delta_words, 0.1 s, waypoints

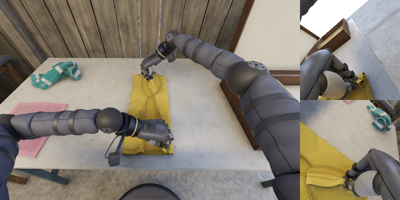R -5 421 518, 0 100 0, -100 0 0, 0, tips 14 41 125, 21 51 126, 2 48 125, -13 47 122, -28 49 109. L 55 449 177, 38 93 -1, -93 38 0, 0, tips 14 -38 125, 22 -50 125, 4 -49 126, -13 -47 121, -28 -49 109. Base. Head 0 49. Camera 483, 0 75 66, 100 0 0

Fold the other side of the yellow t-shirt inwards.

R left 8 down 23 tipaway 0 open 1t507542475i497475487m503490494r500500500l500500500 L left 3 down 6 tipright 3t507459476i497523488m501512493r500500500l500499500 B500500500 E497499
